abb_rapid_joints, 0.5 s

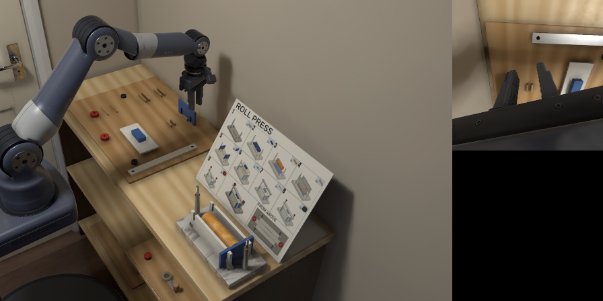R joints 0 51 52 0 77 73, 647 1 180, 0 -1 -100, -95 -30 0, 30. Torso joints 563. Base. Camera -165 -1126 1122, 50 59 -63, 78 -62 4
MoveAbsJ [-0.1,51.3,51.9,-0.3,76.9,72.9], vmax, fine, tool0;
g_MoveTo 30.0;
Set_torso [562.9];
Set_base [0.0,0.0,0.0];

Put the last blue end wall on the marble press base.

MoveAbsJ [-9.7,63.2,33.6,0.0,83.0,97.6], vmax, fine, tool0;
